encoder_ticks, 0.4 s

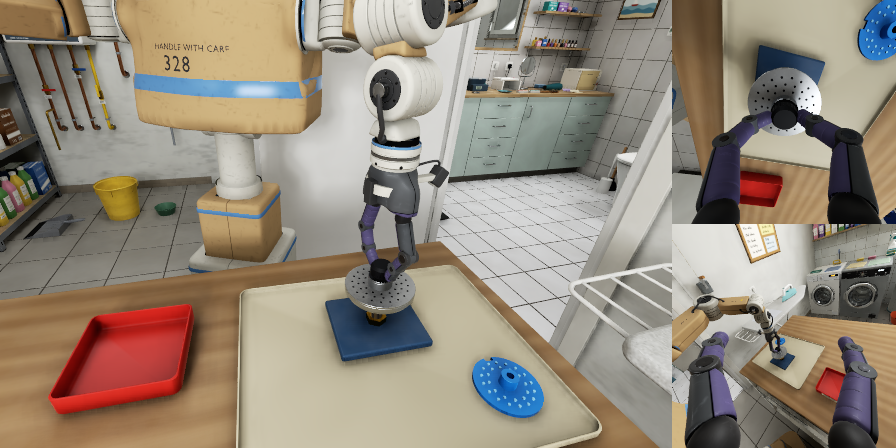R joints 89 34 -38 133 -64 -12 -127, 366 -10 508, 43 88 -21, 83 -47 -31, 126, tips 0 -74 146, 0 74 147. L joints 105 47 -118 83 -74 12 -17, 427 414 121, 0 0 -100, 78 62 0, 24, tips 0 22 146, 0 -19 146. Torso joints 541. Base. Camera 830 407 398, -87 -13 -47, -17 99 3
3059,2439,1616,3556,1317,1916,601,126,0,-74,146,0,74,147,3245,2587,706,2990,1208,2180,1856,24,0,22,146,0,-19,146,541,0,0,2048

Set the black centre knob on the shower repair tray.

3057,2440,1616,3557,1318,1916,601,126,0,-74,146,0,74,147,3245,2582,710,2985,1203,2182,2415,10,0,1,137,0,10,132,541,0,0,2048
